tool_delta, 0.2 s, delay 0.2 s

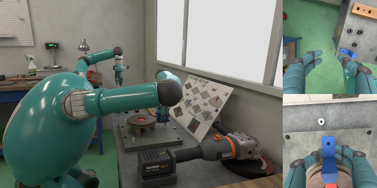R 107 378 881, 1 100 -1, 22 -1 -97, 24, tips 0 -23 145, 12 18 146, -12 18 146. L -169 269 1319, 0 100 -1, 38 -1 -92, 39, tips 0 29 146, 12 -27 147, -12 -28 147. Base. Camera 455, 0 26 97, 100 1 0

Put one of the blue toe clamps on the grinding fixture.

R496499501500498500485t500523490i500480493m500481493 L500500500t500500500i500499500m500500500 B500500500
